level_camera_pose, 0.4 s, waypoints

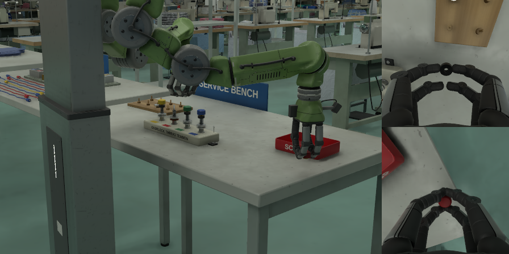R 304 438 1389, 0 100 0, 22 0 -97, 0, tips 19 -3 146, 18 4 146, -18 2 146, -18 -4 146. L -30 417 2040, 0 100 -1, 66 1 75, 17, tips 18 18 131, 18 -15 131, -18 -10 128, -18 10 128. Base. Camera 1313, 0 25 97, 100 0 0
R576610597500600500522500403000t500500500i500500500m500500500r500500500 L492604760500600499566501575017t500500500i500500500m500500500r500500500 B500500500

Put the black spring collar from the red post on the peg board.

R576609597t499506497i500492496m500492496r500509496 L480612774500600500558500581002t500497498i500505497
